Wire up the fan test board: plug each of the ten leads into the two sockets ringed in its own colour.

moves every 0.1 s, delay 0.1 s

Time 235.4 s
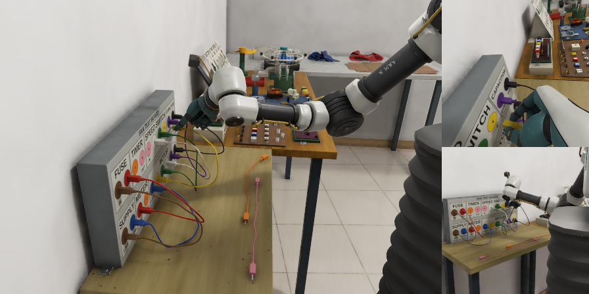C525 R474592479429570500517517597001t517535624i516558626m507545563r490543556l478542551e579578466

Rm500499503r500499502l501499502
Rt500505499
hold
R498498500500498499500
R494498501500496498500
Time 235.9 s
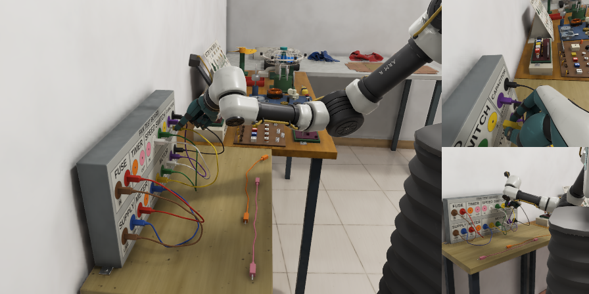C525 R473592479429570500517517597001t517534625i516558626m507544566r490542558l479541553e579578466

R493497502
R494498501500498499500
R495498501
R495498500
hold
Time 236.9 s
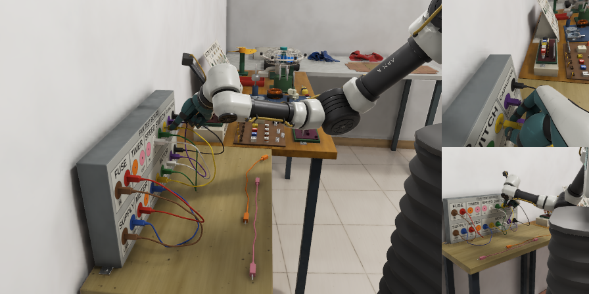C525 R470591480430572497514517598001t516534625i516557626m507544567r490542559l479541554e577576465

Rt502519493i504481492m500501499r500500499l500500499
R498498498500501500500t503526489i505474487m500501498r499501498l500501498
R495498498500504500500t503528488i504471485m500500497
R492498496500507499500m500500498r500501498
R491498496500508499500t505528488m500500498l500500499
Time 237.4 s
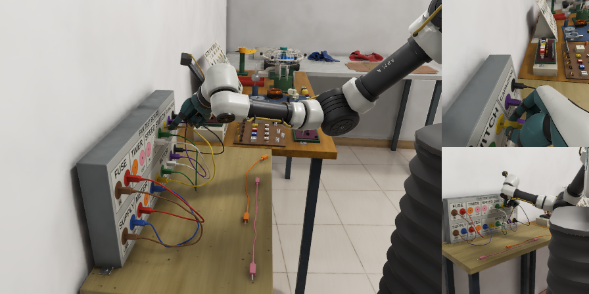C525 R469591480431572500518517597000t515536624i517556625m507544564r490543557l478542552e574576462

R490498496500508499500
R490498496499507499500
R488499497499507499500
R486499496500506500500
R485499496500506500500t506527488r500500499
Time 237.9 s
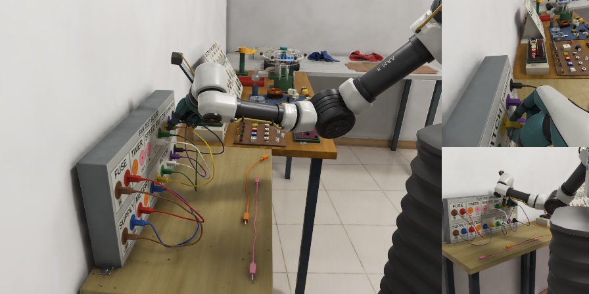C525 R467591480433574509531517594000t511537623i516557625m507545563r490543557l478541551e568574454

R483500496500505500500
R484500496
R487501496500501501500
hold
hold
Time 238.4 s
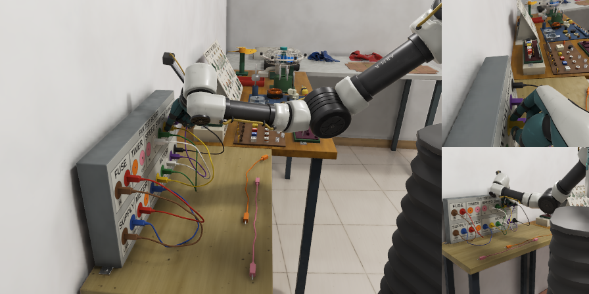C525 R465591480435575513536516592000t506540622i516559626m507545563r490543556l478541551e564572450

R500500498499499501500
R507500499
R508501500
R506500499
Rt508525489i505471486
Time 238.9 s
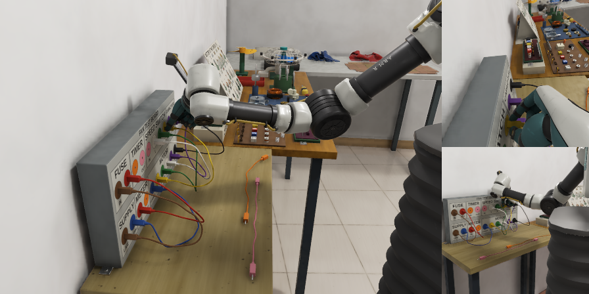C525 R466591480434574512535517592000t509539623i517558626m507545563r490543556l478541551e566574453

hold
hold
hold
R503499498t504514495i503485494
Rt500501500i500501500
Rt500498500i499502500
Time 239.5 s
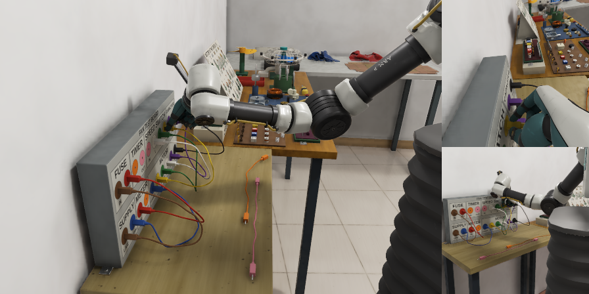C525 R466591480433574512535517592000t509538623i517558626m507545563r490543556l478541551e567574453

R505499499t500496500i499504500
R509495500500499500500t502492500i499507499m500500502r500499502l500500501
R515490501500498500500t504492501i499507499m500497504r500497503l500499504
R525487501501495501500t504495501i499504500m500499507r500498506l500499503
R534487499502492501500t503498501i500501500m500500504r500499504l501498505
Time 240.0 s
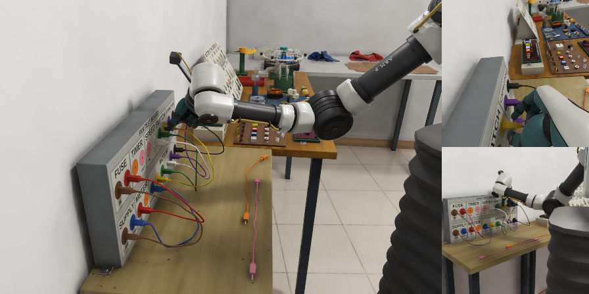C525 R470590480433574511534517593011t512529624i515567625m507543566r490541559l478541554e571576457

R542492495503487502500i500499500m500500503r500500503l501500503
R547497492504483502500t501500500m499500502r500500502l500500503
R546503490504480501500t501500500r500500502l500500502
R541506489505479501500m500500502r500500502l501499502
R535509487504479501500m500500502r500500502l501500501
